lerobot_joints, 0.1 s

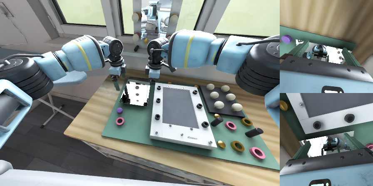R joints 135 6 -112 61 -67 77 145, 622 -36 90, 0 4 -100, -100 8 1, 110. L joints 123 21 -90 63 92 -89 -53, 648 150 81, -1 -3 -100, 100 -10 0, 110. Torso joints 317. Base. Camera 221 6 456, 67 5 -74, 7 -100 0
{"right_j1.pos": 135.3, "right_j2.pos": 6.0, "right_j3.pos": -112.3, "right_j4.pos": 61.1, "right_j5.pos": -67.3, "right_j6.pos": 76.7, "right_j7.pos": 144.6, "right_grip.pos": 100, "left_j1.pos": 123.1, "left_j2.pos": 20.5, "left_j3.pos": -90.5, "left_j4.pos": 62.8, "left_j5.pos": 91.8, "left_j6.pos": -88.7, "left_j7.pos": -53.4, "left_grip.pos": 100, "t1.pos": 316.9, "forward.pos": 0.0, "left.pos": 0.0, "turn_left.pos": 0.0}

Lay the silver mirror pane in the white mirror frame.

{"right_j1.pos": 134.5, "right_j2.pos": 5.6, "right_j3.pos": -112.8, "right_j4.pos": 60.7, "right_j5.pos": -68.0, "right_j6.pos": 75.7, "right_j7.pos": 145.5, "right_grip.pos": 100, "left_j1.pos": 123.1, "left_j2.pos": 20.5, "left_j3.pos": -90.5, "left_j4.pos": 62.8, "left_j5.pos": 91.8, "left_j6.pos": -88.7, "left_j7.pos": -53.4, "left_grip.pos": 100, "t1.pos": 317.0, "forward.pos": -0.1, "left.pos": 0.1, "turn_left.pos": 0.0}
